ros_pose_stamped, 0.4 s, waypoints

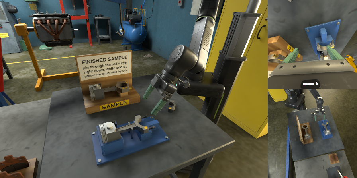R 350 516 99, 47 21 -86, -37 93 3, 102. Base. Camera 350 1003 465, 12 -85 -52, -99 -14 1
pose: {position: {x: 0.3498, y: 0.5160, z: 0.0994}, orientation: {x: -0.179, y: 0.947, z: 0.063, w: 0.260}}
gripper: {position: 0.1017}
base: {forward: 0.0000, left: 0.0000, turn_left: 0.000}

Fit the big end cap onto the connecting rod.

pose: {position: {x: 0.2483, y: 0.4219, z: 0.0683}, orientation: {x: 0.037, y: 0.972, z: -0.006, w: 0.234}}
base: {forward: 0.0000, left: -0.0001, turn_left: 0.000}
